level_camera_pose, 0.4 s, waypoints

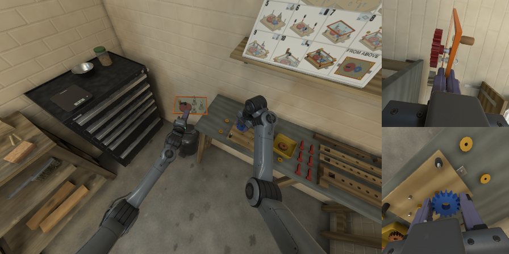R 295 613 416, 6 99 12, -51 -8 85, 51. L -23 594 504, 30 0 95, 0 -100 0, 6. Base. Head 0 56. Camera 707, 0 83 56, 100 0 0
R574653354506599512449492585051 L494649376530500595500400500006 B500500500 E500500

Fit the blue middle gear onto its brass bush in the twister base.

R573653354506599512449492585040 L494648376530499595500400499000 B491490435
